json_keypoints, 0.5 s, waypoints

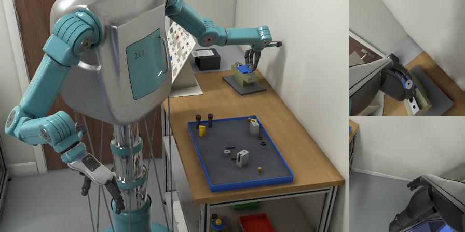R 287 -482 1093, 0 0 -100, 100 0 0, 96, tips 15 -12 123, 21 106 124, 4 106 125. L 214 741 960, 0 0 -100, 75 -66 0, 27, tips 15 -26 124, 24 -68 125, 6 -68 125. Base. Camera 910 -1150 1888, -44 73 -52, 86 51 -1
{"right": {"points": [287.1, -482.0, 1213.2, 229.1, -482.0, 1093.2, 345.1, -482.0, 1093.2], "thumb": [15.0, -12.0, 123.1], "index": [21.2, 105.6, 124.3], "middle": [4.0, 106.3, 125.3]}, "left": {"points": [213.8, 740.4, 1080.4, 231.7, 725.1, 960.4, 196.2, 756.2, 960.4], "thumb": [15.2, -25.9, 124.1], "index": [24.1, -68.2, 125.3], "middle": [6.3, -68.2, 125.0]}, "base": [0.0, 0.0, 0.000]}

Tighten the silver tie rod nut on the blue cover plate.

{"right": {"points": [286.8, -482.1, 1213.3, 228.7, -482.1, 1093.3, 344.7, -482.1, 1093.3]}, "left": {"points": [212.5, 741.4, 1079.3, 217.1, 731.8, 959.3, 209.2, 750.2, 959.2], "thumb": [17.4, -48.5, 117.2], "index": [22.6, -54.6, 122.0], "middle": [5.9, -55.7, 120.8]}, "base": [-0.1, 0.1, 0.000]}
